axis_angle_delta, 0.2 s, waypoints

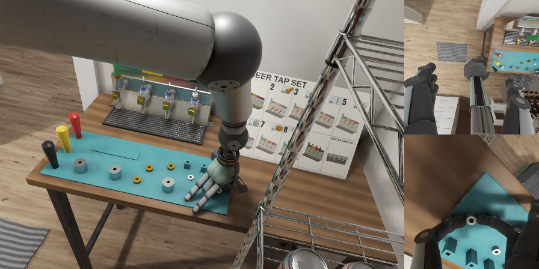R 406 -596 0, -1 0 -100, -70 71 0, 16, tips 0 -18 129, 23 103 129, 0 16 130, -23 101 130. L 536 144 543, 0 0 -100, 0 -100 0, 126, tips 0 76 145, 23 -74 147, 0 -74 147, -23 -74 147. Base. Camera -111 -552 671, 75 5 -66, 17 -98 12

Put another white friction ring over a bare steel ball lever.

right position: 0.1 0.2 0.9; rotation: 0.53 0.82 0.24 0.3; gripper: 0.0; thumb: 0.0 0.1 -0.2; index: 0.0 -0.7 0.6; middle: 0.0 -0.4 -0.3; ring: 0.0 -0.8 0.6
left position: 0.1 0.0 0.0; rotation: -0.65 -0.76 0.01 0.1
base: 0.0 0.0 0.0
